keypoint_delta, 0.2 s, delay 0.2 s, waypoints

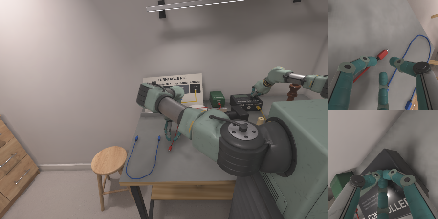R 562 544 997, -12 79 60, 15 61 -78, 0, tips 0 -6 147, 5 2 146, -5 2 146. L -23 576 658, -20 81 -55, -29 -59 -76, 28, tips 0 22 147, 19 -11 147, -19 -11 146. Base. Camera 629, -5 51 86, 99 10 0

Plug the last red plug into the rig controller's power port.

R498508501497483524506522472t500525483i471484475m528485476 L500502500503502502499496495t500500500i500500500m500500500 B500500500
